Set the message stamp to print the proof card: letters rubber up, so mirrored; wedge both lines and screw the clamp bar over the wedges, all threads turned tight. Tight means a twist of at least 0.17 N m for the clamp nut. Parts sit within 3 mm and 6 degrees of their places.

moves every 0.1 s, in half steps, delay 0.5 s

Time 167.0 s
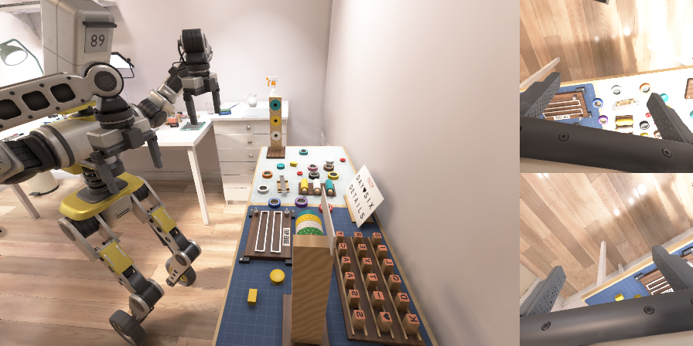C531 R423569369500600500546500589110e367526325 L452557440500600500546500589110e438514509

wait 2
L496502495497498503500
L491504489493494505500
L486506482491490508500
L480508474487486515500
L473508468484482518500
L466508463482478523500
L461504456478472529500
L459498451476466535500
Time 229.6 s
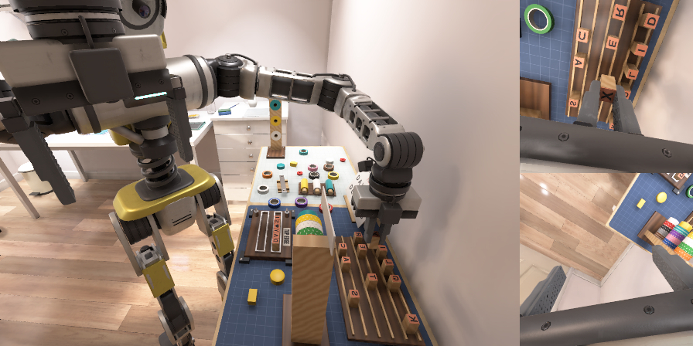C531 R463531306500600500577500564110e394489288 L556602345500600500599500489017e548537416

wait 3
B496500500
B484500500
B470500500
B464500500
B470500500
B485500500
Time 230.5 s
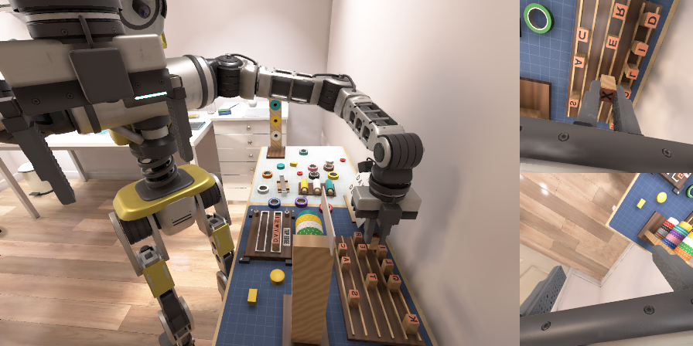C531 R463531306500600500577500564110e394489289 L556602345500600500599500489017e547537417

hold
hold
hold
hold
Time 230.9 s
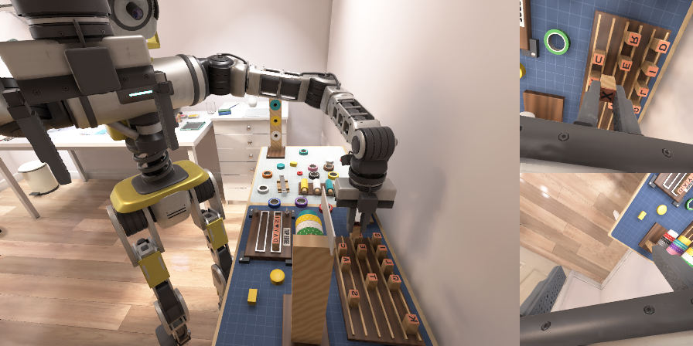C531 R454531318500600500577500564110e385489299 L547601356500600500599500489017e539537427

hold
hold
L493502505500516500500
L484502514500532500500
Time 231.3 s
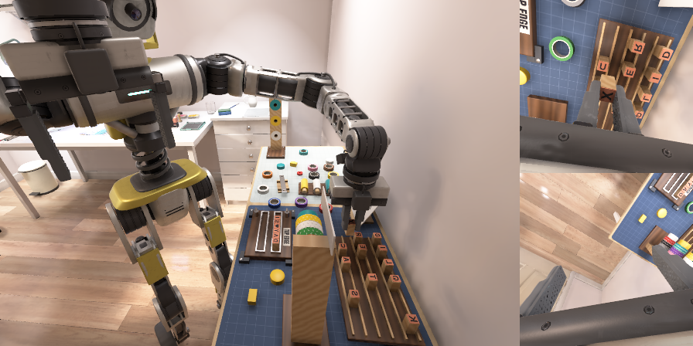C531 R454531317500600500577500564110e385489300 L547602356500600500599500489017e538537427

L477504521500548500500
L472506525500560500500
L471508528501566502500
L471506528501566502500
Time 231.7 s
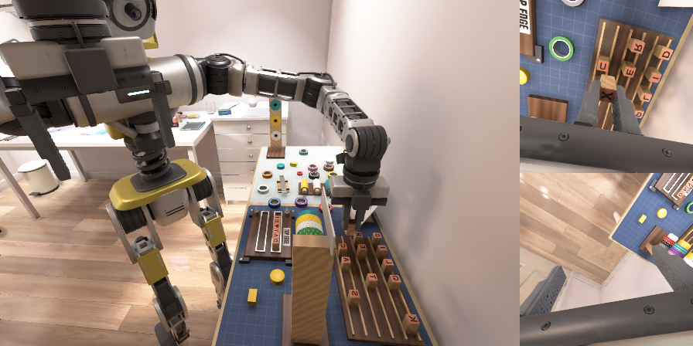C531 R454531317500600500577500564110e385489300 L547602356500600500599500488017e539537427

L470506526500566500500
L468506527500566500500
L468506527500566500500e502488523
L470506526500566500500e501490522
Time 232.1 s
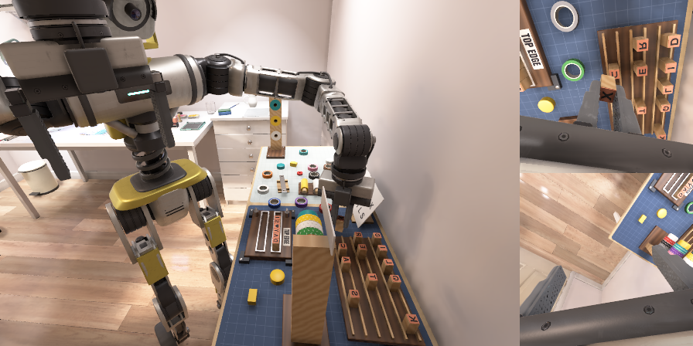C531 R454531317500600500577500564110e385489300 L541603362500600500583500445017e539538433

L472504525500566500500
L471506528501566502500
L471506528500566500500
L470506526500566500500
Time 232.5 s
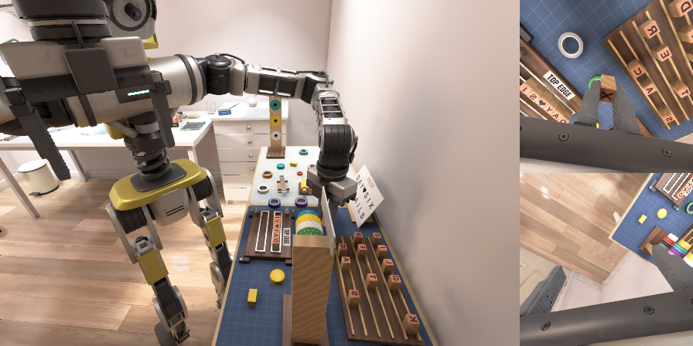C531 R454531317500600500577500564110e385489300 L533604368500600500545500411017e539536439

L468506527500566500500
L468506527502566499500
L470506526502568499500
L471506528500568500500
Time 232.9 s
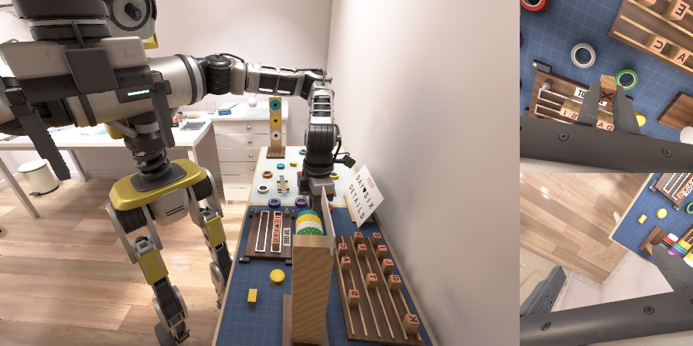C531 R454531317500600500577500564110e385489300 L527606374500600500496500400017e539536444

L471506528501566502500e499490518
L470506526501566502500
L470506526500566500500
L470506526500566500500
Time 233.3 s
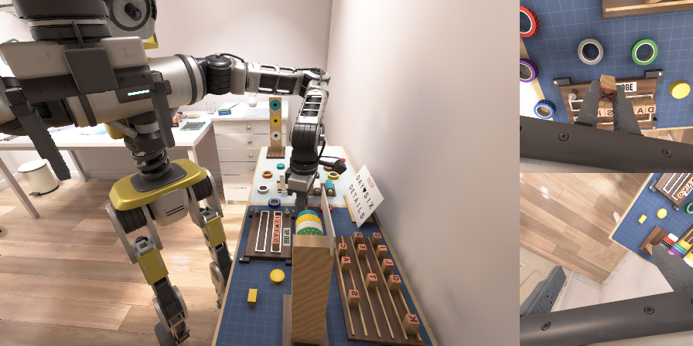C531 R454531317500600500577500564110e385489300 L521607379500600500453500412017e538536447

L470506526500566500500
L470508526500564500500
L474516520500556500500
L480526513500546500500
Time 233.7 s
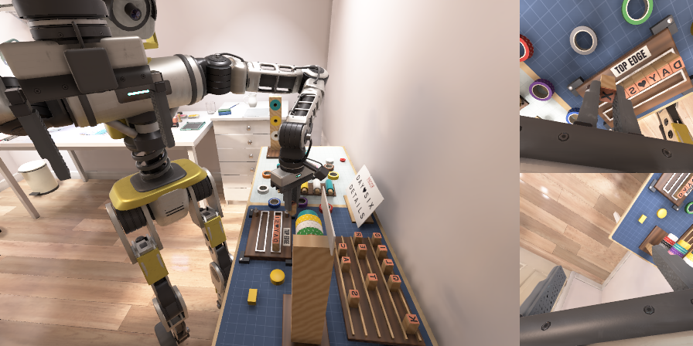C531 R454531317500600500577500564110e385489300 L513608386500600500412500452017e538535452

L488534503500526500500
L496536495500508500500
L499524494
hold
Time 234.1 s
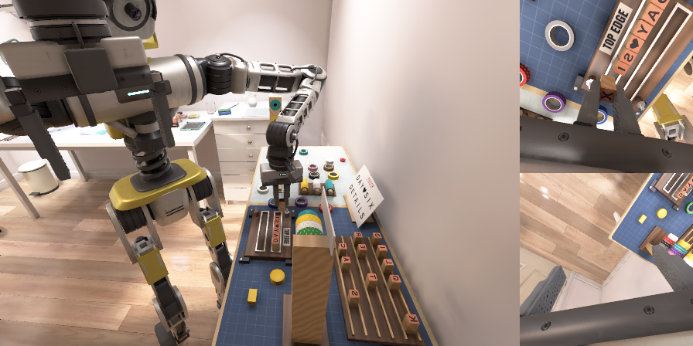C531 R454531317500600500577500564110e385489300 L507610392500600500400500498017e537535454

L500500500500500500500
hold
L500500500
L498506496
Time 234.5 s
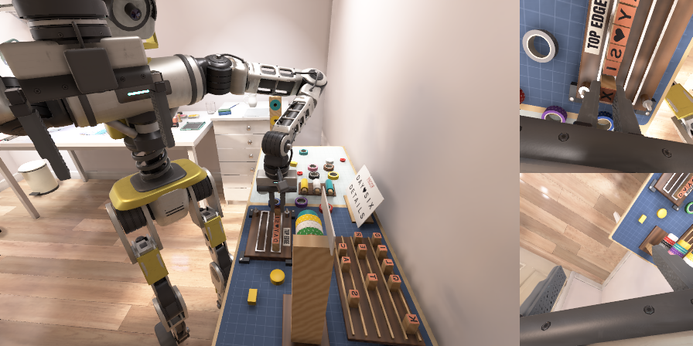C531 R454531317500600500577500564110e385489300 L506617392500600500401500510017e537538452

L499512494
L500514496
L501514497
L499512498
L499510498
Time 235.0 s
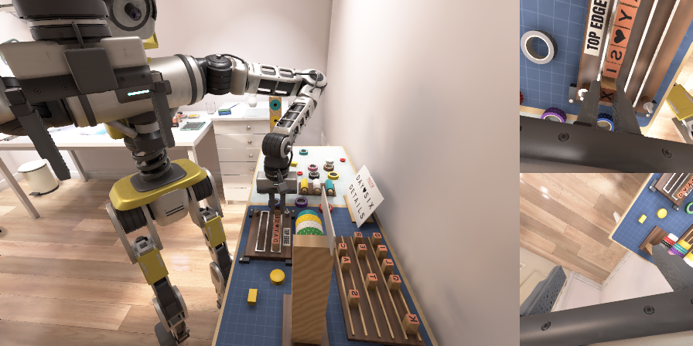C531 R454531317500600500577500564110e385489300 L505617391500600500401500510017e537538452

hold
L500502500
hold
hold
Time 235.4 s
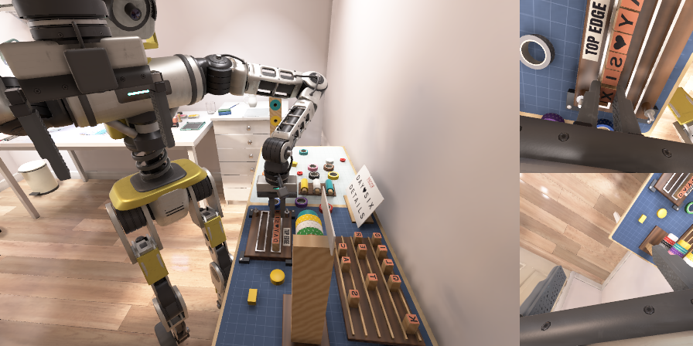C531 R454531317500600500577500564110e385489300 L505620390500600500401500510017e537540450

L500502500500500500510
L500502500500500500508
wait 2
L500484500
L500456500
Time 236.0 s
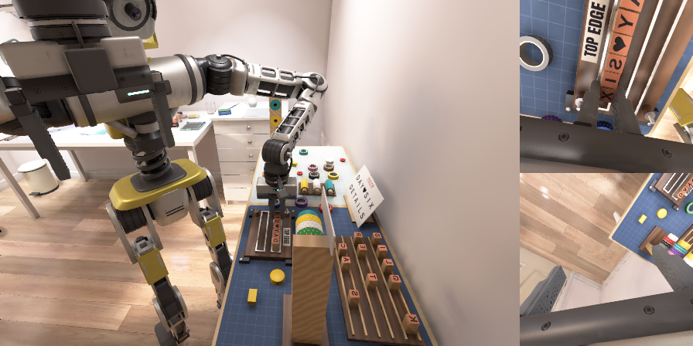C531 R454531317500600500577500564110e385489300 L505621390500600500401500510017e537540450

L511450495500484500500
L528470490501460502500e502480505
L541488484500442504500
L547496482499434503500
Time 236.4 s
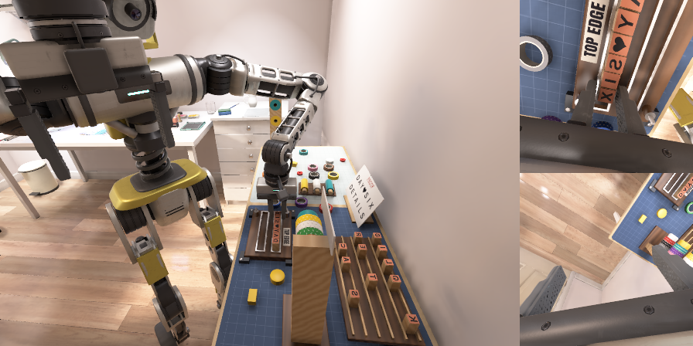C531 R454531317500600500577500564110e385489300 L505620390500600500401500510025e537540450

L547500482499434503503
L546500484499434503500
L546500484497434503500
L547500482496434502500
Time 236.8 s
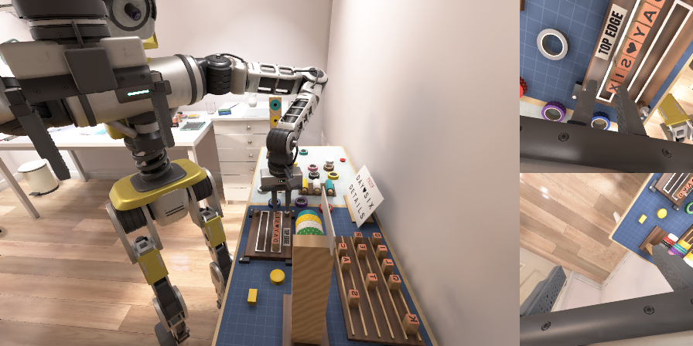C531 R454531317500600500577500564110e385489300 L511613388499600500401499484025e537536452

L547500482498434501500
L546500480498434501500
L547500482496434502500
L547498482496434502500e502496495
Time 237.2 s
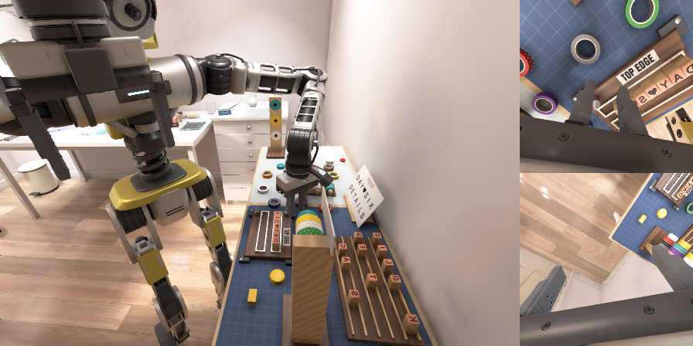C531 R454531317500600500577500564110e385489300 L521613384497600498422496437028e537536453

L547500483496434502503e502496490
L548500481496434500500
L547500482497434499500
L548500481497434499500
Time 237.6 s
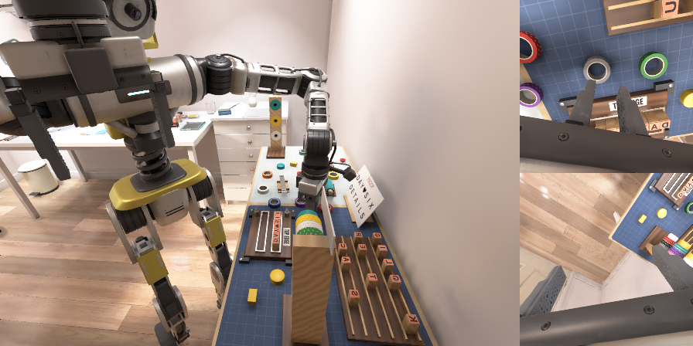C531 R454531317500600500577500564110e385489300 L531613380498600494463494407028e537537452

L549500483497432499500
L547500483497432497500
L548500485497434497500
L548500485497434499500
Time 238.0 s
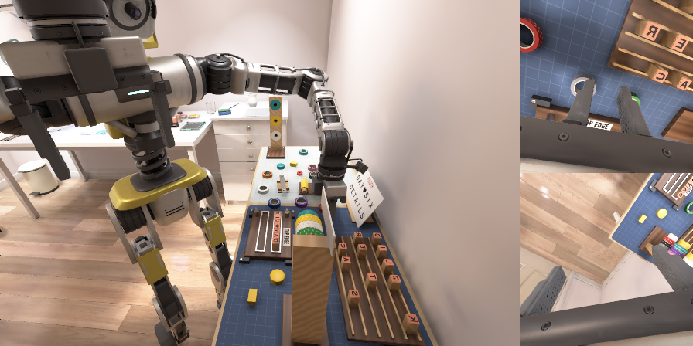C531 R454531317500600500577500564110e385489300 L541613377500600492507492401031e538536451

L549498483499434498503e503498472
L547498483498434496500
L547498483498436496500
L545500487498438496500
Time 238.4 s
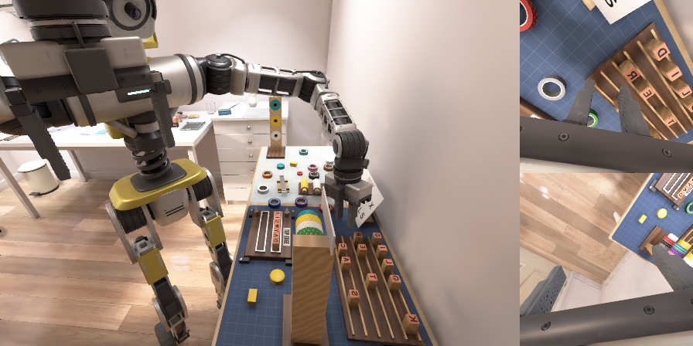C531 R454531317500600500577500564110e385489300 L553613372507599491561489421031e538538446

L536500488498450496500
L525500491499464498500
L514500496499480498500
L506500499500492500500
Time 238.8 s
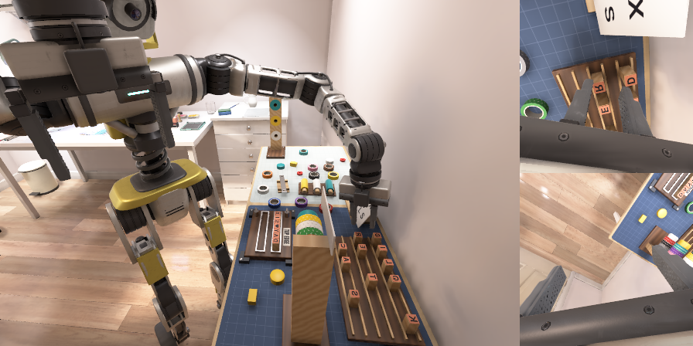C531 R454531317500600500577500564110e385489300 L564613369512599495591487461034e539539439

L503500501500498500500
hold
hold
L500524500
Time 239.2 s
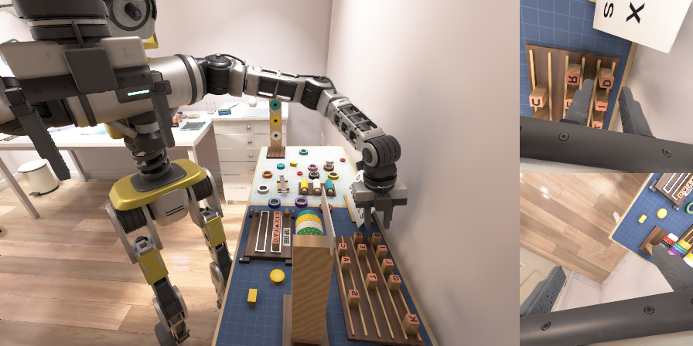C531 R454531317500600500577500564110e385489300 L569613367515599498598485489034e538540434

L498548501
L497550499
L499538498
L500520500
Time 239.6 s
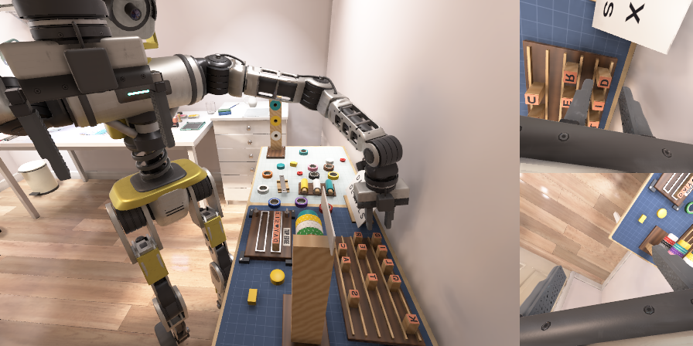C531 R454531317500600500577500564110e385489300 L570613367515599498598485490034e538540434

L500508500
hold
L500500500500500500466
hold
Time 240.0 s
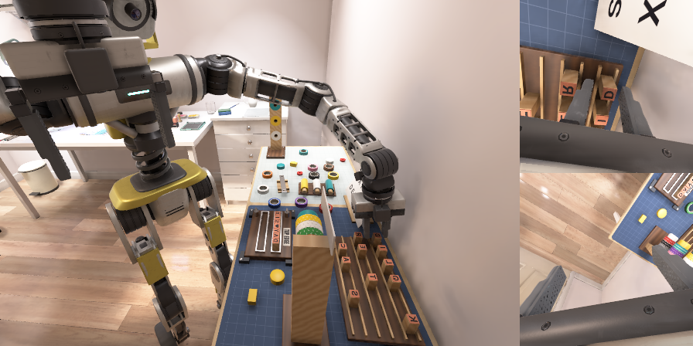C531 R454531317500600500577500564110e385489300 L570622367515599498598485490034e537544432

hold
hold
hold
hold
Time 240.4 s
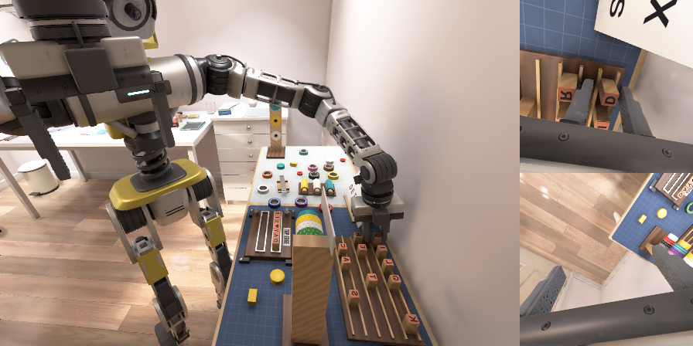C531 R454531317500600500577500564110e385489300 L570623367515599498598485490019e537545431

L500472500
L496444500
L470436500501500502500e509468520
L439444501502500504500e508470523
L415468500502500505500
L398490501501500506500
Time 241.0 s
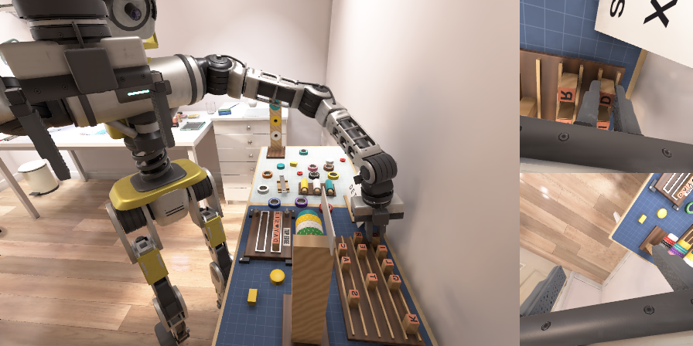C531 R454531317500600500577500564110e385489300 L570621367515599498598485490017e537544432

L392500502501500506500
L391502500501500506500
L391502500501500508500
L391502500501500508500
